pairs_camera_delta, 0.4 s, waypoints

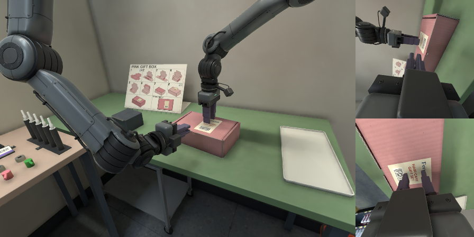R 134 -2 750, 7 89 44, 61 -39 69, 34. L 26 36 619, 64 -25 73, -2 94 33, 7. Base. Camera 445, -7 -89 -44

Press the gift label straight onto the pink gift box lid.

R: position x=-17 y=+20 z=-16 rotation rx=-0.2 ry=+0.1 rz=+0.1 grip=+2 | L: position x=-15 y=-9 z=-22 rotation rx=+0.3 ry=+0.1 rz=-0.4 grip=+40 | base forward=+0 left=+0 turn_left=+0.0
